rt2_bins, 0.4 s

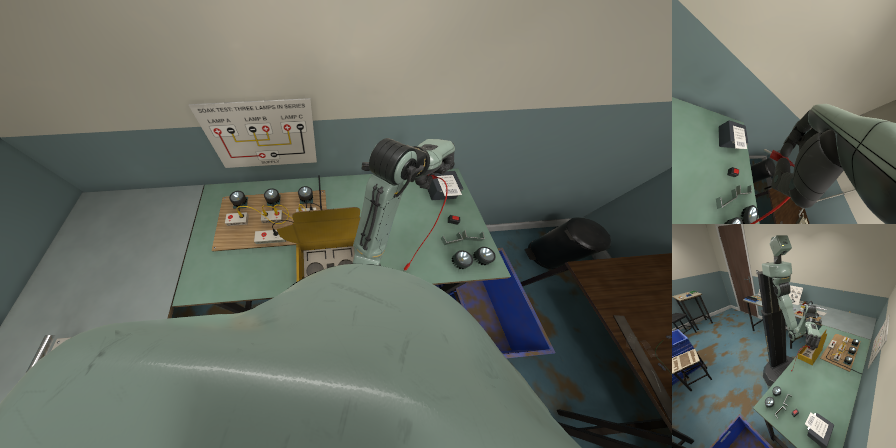R 585 -108 375, 17 -47 -87, 91 -26 32, 0, tips 23 41 129, 25 64 132, 8 54 76, -14 51 68. Base. Camera 93 20 850, 48 15 -86, 31 -95 0

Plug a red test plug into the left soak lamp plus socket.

0 143 146 182 112 123 139 255 127 121 132 127 134 133 128 128 127 128 129 127 128 128 128
